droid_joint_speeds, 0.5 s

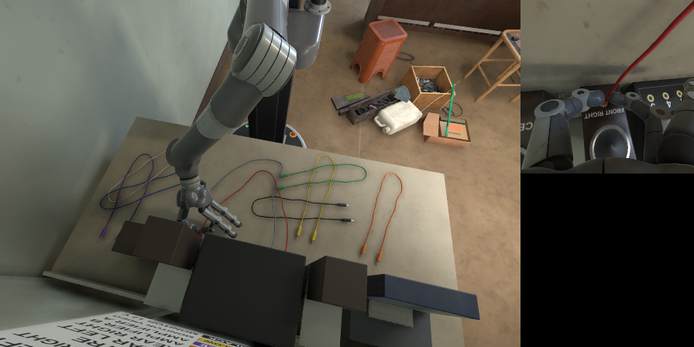R joints -15 76 -38 105 -21 -74 -12, 690 -77 34, 66 27 -70, -17 96 21, 6, tips 0 -16 158, 30 125 157, 0 13 161, -30 125 157. Torso joints 897. Base. Camera 817 158 863, -42 -10 -90, -22 98 0

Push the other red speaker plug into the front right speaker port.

[0.00, 0.00, 0.00, 0.00, 0.00, 0.00, 0.00, 1.00, 0.000, 0.026, -0.016, 0.000, -0.026, 0.021, 0.000, -0.039, -0.025, 0.000, -0.027, 0.021, 0.000, 0.000, 0.000, 0.000]
